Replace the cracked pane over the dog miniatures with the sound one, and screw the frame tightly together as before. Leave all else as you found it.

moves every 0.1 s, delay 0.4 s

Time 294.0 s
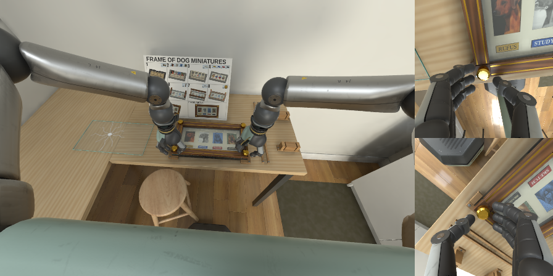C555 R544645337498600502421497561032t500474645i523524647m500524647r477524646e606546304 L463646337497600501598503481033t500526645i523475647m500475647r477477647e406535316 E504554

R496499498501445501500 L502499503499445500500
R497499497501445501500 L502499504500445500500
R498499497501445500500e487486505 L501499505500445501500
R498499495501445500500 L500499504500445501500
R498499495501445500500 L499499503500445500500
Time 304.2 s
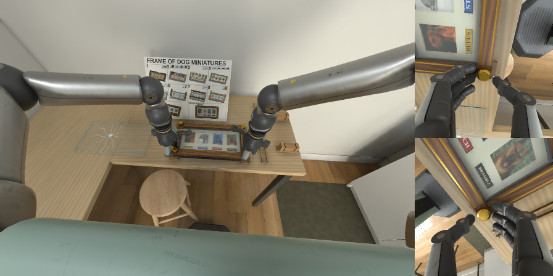C555 R545648335501600502546497589032t500474645i523523647m500524647r477524647e596530307 L460648339500600503500503400032t500525645i523476647m500476646r477477647e397551313 E504554

Rt500506500i500494500m500494500r500494500 Lt500495500i500506500m500505500r500505500
R500499499500501500500 L500499499500501500500t500495500r500505500
Rt500506500i500494500m500494500r500494500 Lt500495500i500506500m500505500r500505500
R501500499500501500500t500506500i500495500m500495500r500495500 L501499500500501500500t500495500i500506500m500505500r500505500
R501500499500502500500t500502499i500499499m500498499r500499499 L501499500500502500500t500495500i500504500m500505500
R500499499500504500500t500505498i500498499m500497498r500498499 L500499499500504500500t500497499i500502499m500501499r500502499
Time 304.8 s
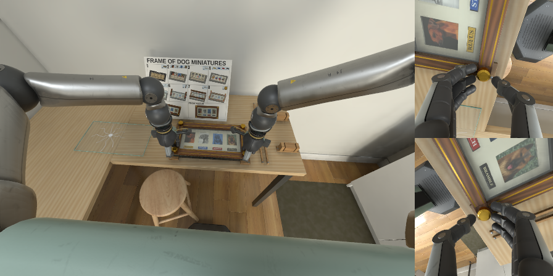C555 R545648335502600503542497591025t500477645i523520647m500520647r477521647e596529307 L460648339500600503504503400027t500523645i523479647m500479646r477479647e397551313 E504554

R499499499500509500500m500497498 L500499499500509500500t500494498i500502499m500502499r500502499
R499499498500517500500 L500499500500518500500m500503499r500502499
R499499498500533500500t500506498i500498499m500494498r500497499 L501499502500533500500t500494497i500503498r500502499
R498499498499548500500 L502499503501547500500m500504499e502494501
R497499498499554500500t500506498i500498500 L503499504501554500500t500493497i500505498m500506498r500503499
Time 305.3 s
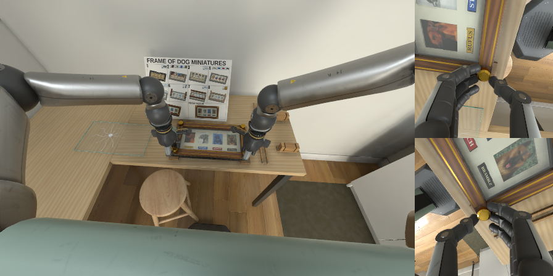C555 R545648335502600503547497588018t500482645i523515646m500518647r477516646e596529307 L460648339500600503498503400018t500518645i523485647m500482647r477485646e397551313 E504554

R496499499499555499500t500507498i500497500m500494499r500498500 L504499503500556500500t500492497i500505499m500507498e505490503
R497499500499555499500t500508497i500497499m500493498 L505499502500555500500t500491497i500506499r500503499e508489504
R497499501500555499500t500509496i500496498r500498499 L506499502500555500500t500490497
R498498502500556499500m500493498e502510501 L506499500500555500500
R498498503500556500500t500510497i500496499m500492498r500498500 L506499499500555500500r500501500
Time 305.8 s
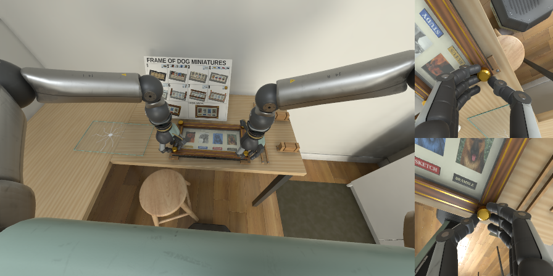C555 R544648333503600500595497530016t500483644i523514646m500517646r477513645e598534307 L461648341502600503428503430015t500516644i523486646m500483646r477488645e398549313 E504554

R499499503500556500500i500495499r500499500 L506499498500556500500t500490496e512491505
R500499503499555499500t500509497r500499500 L506499497500556500500e512489505
R501498504499555499500 L506499495500555500500e513490505
R502499504500555499500t500507497i500496498 L505499495500555500500e511490504
R503499503500556499500t500506497m500493497r500501500 L504499494500555500500t500492497i500504499e512491504
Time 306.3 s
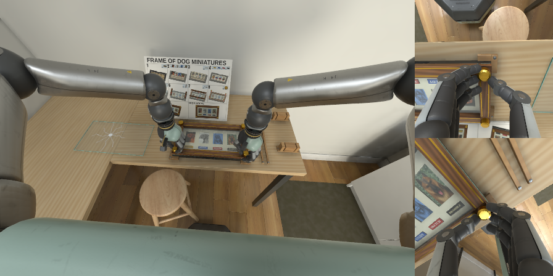C555 R542648334502600498574497433015t500484644i523513646m500517647r477511645e599540307 L464648342503600499404503527015t500516644i523486646m500484646r477490644e402544315 E504554

R503498503499555500500t500505498m500493498 L503499493500554500500e511490503
R504499502499555500500i500496499 L502499493500555500500m500505498r500499500e512489503
R504499502499555499500t500507498e503500498 L501499493500556500500e509489502
R504499501499554499500t500507497i500495498m500492497r500499500e502497499 L500499493500554500500e503497501
R504498500499555499500e505504497 L498499493500554500500e502501501
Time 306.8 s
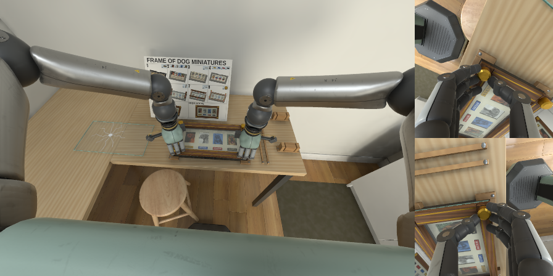C555 R541648336499600497479497402015t500484644i523514646m500517647r477510645e601547307 L466648340501600497475503597014t500516644i523486646m500484646r477490644e407538317 E504554

R504498499499556500500t500506498e506509496 L497500494500555500500e500497500
R504499499500555500500e506509497 L497499495500555500500t500491497i500506498r500501501e499501500
R504498498500555499500e503500499 L496499496500555500500
R504498498499555500500e501498499 L495500497500555499500e494503498
R503498497499555500500e502503498 L495500499500556499500t500494498i500506498e494503498
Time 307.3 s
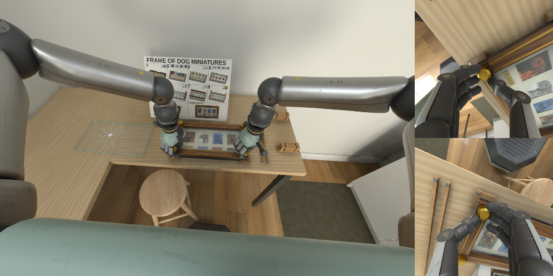C555 R543648337497600499405497470015t500484644i523514646m500517647r477510645e604549305 L465648337498600497571504570014t500516644i523485647m500484646r477490644e410534317 E504554

R502498496499555500500m500494498r500501500e500499500 L495499500501555500500t500496499i500505498m500504499r500499500e494504498
R501499496499555500500e499497501 L496499501501555500500t500498499m500503499r500498500e493504498
R501498496499555500500e499503500 L496500502500555500500t500498499i500504498e496498498
R500498496500555500500e500507500 L497500503500555500500t500499500i500504499m500502500r500498501e501492499
R499499497500552500500e499508501 L498499503500552500500t500497499i500506498m500503499r500499500e510483500
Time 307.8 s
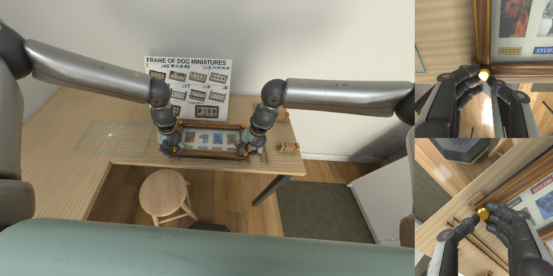C555 R545648337498600502426497567015t500484645i523513646m500516647r477510645e607551303 L463648337497600500596503473013t500515644i523484647m500484646r477490645e408533317 E504554

R499499499500533500500 L499499502500533500500t500495498i500507498m500505499r500501500e510483500
R499498500
hold
Lt500496499
Rt500506498i500497499m500497499 Lt500497499i500504499m500503499
